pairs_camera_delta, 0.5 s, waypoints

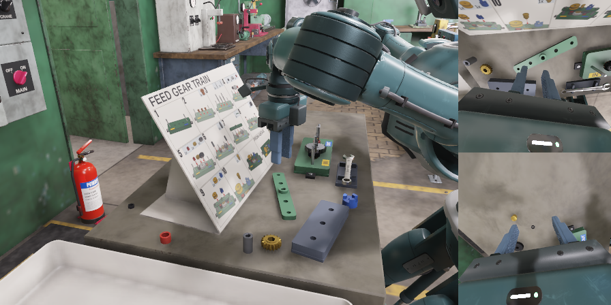R 222 -201 1199, 2 92 39, 89 16 -42, 68. L 111 5 756, 2 92 39, 65 -31 69, 30. Base. Camera 1274, -2 -92 -39

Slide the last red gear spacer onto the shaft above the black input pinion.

R: position x=+0 y=+0 z=+0 rotation rx=+0.1 ry=+0.0 rz=+0.0 | L: position x=-68 y=+67 z=-114 rotation rx=-0.9 ry=-32.0 rz=-13.1 | base forward=+0 left=+0 turn_left=+0.0
